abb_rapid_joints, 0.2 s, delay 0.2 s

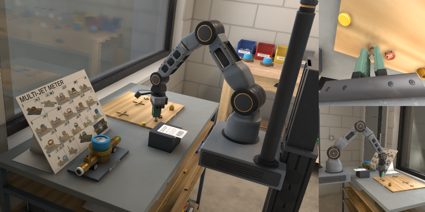R joints 13 37 109 0 35 -48, 487 -98 53, 0 0 -100, 57 -82 0, 12. Torso joints 523. Base. Camera -25 1240 694, 32 -87 -38, -92 -39 10
MoveAbsJ [12.9,36.7,108.6,-0.2,34.7,-47.7], vmax, fine, tool0;
g_MoveTo 12.0;
Set_torso [523.0];
Set_base [0.0,0.0,0.0];

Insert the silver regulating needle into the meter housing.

MoveAbsJ [3.3,32.1,109.9,-0.2,38.0,-39.0], vmax, fine, tool0;
g_MoveTo 9.3;
